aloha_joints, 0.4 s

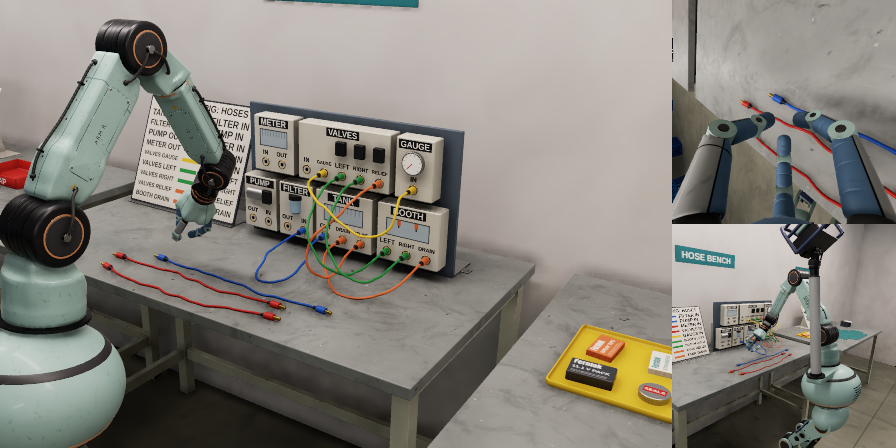R joints 5 23 119 66 44 48, 437 122 103, 16 62 -77, -25 -73 -64, 25, tips 0 -21 146, 18 10 147, -17 10 146. Torso joints 256. Base. Camera -787 -1092 748, 79 50 -35, 53 -85 1
[0.079, 0.394, 2.083, 1.159, 0.768, 0.835, 0.17, 0.000, -0.021, 0.146, 0.018, 0.010, 0.147, -0.017, 0.010, 0.146, 0.256, 0.000, 0.000, 0.000]

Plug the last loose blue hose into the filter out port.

[-0.025, 0.543, 1.986, 1.144, 0.754, 0.711, 0.18, 0.000, -0.021, 0.146, 0.018, 0.010, 0.147, -0.017, 0.010, 0.146, 0.256, 0.000, 0.000, 0.000]
